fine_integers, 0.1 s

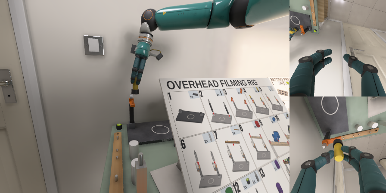R 510 -362 254, 17 19 -97, -73 68 1, 14, tips 0 -16 145, 12 16 146, -12 15 146. L 576 -2 532, 38 -18 -91, 42 91 0, 28, tips 0 23 145, 12 -22 147, -12 -22 147. Base. Head -46 11. Camera 170 -67 268, 69 -71 -18, -72 -70 0
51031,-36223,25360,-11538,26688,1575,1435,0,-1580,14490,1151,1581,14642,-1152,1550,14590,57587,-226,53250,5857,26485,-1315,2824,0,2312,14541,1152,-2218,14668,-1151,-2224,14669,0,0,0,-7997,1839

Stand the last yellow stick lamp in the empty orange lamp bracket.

52014,-35428,24122,-13739,25653,1717,16,0,-830,14243,1152,818,14367,-1152,1031,14398,57595,-233,53235,5861,26489,-1327,2792,0,2273,14537,1151,-2225,14662,-1152,-2205,14661,14,-3,1,-7977,1852
